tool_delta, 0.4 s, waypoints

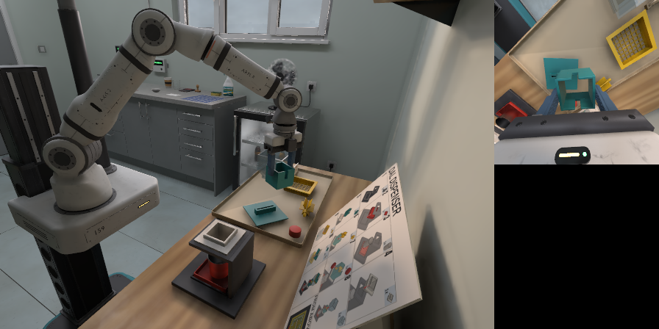R 121 341 718, 1 100 0, 86 -1 50, 65. Base. Camera 1322, 2 42 91, 100 -4 0

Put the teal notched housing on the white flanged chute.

R464436473501500570491 B500500500
